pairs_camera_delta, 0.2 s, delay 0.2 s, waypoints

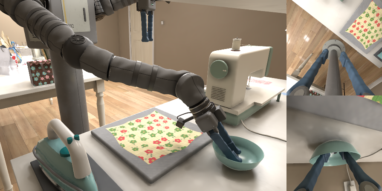R 269 177 570, 58 82 4, 38 -31 87, 28. L 19 -263 880, 1 94 33, -37 31 -87, 38. Camera 386, -1 -94 -34

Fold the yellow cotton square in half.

R: position x=-1 y=-6 z=-1 rotation rx=-0.1 ry=+0.1 rz=+0.0 | L: position x=+0 y=+0 z=+0
